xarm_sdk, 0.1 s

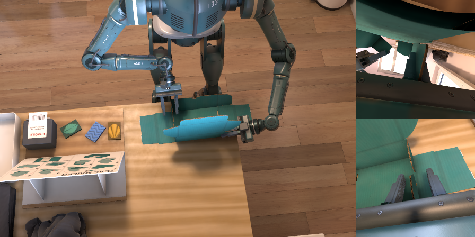R 363 -107 833, 82 4 -57, 4 -100 -1, 45. L 468 115 795, 4 -94 -34, 100 5 -1, 3. Base. Camera 965 -155 2323, -36 5 -93, 8 100 2
right.set_servo_cartesian([362.6, -107.2, 832.8, -179.3, -55.2, 1.9])
right.set_gripper_position(344)
left.set_servo_cartesian([467.5, 115.0, 795.4, -178.6, 70.4, 94.2])
left.set_gripper_position(20)
base.move(0.0, 0.0, 0.0)

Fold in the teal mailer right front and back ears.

right.set_servo_cartesian([364.4, -104.7, 809.1, -178.9, -61.2, 2.1])
left.set_servo_cartesian([467.6, 114.9, 795.1, -179.0, 70.3, 93.8])
left.set_gripper_position(2)
base.move(0.0, -0.1, 0.0)
